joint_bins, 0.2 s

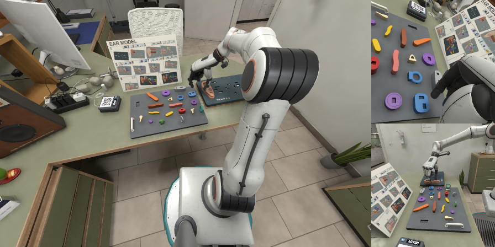R joints 6 21 88 15 82 -115, 633 75 95, -4 0 -100, 30 95 -1, 37, tips 21 26 177, 22 107 178, 9 62 106, -14 57 93, -30 55 85. Torso joints 297. Camera 13 156 602, 56 0 -83, 0 -100 0

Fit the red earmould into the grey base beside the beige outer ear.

123 106 158 141 95 161 46 128 133 128 128 123 128 128 128 128 128 128 128 128 128 128 128
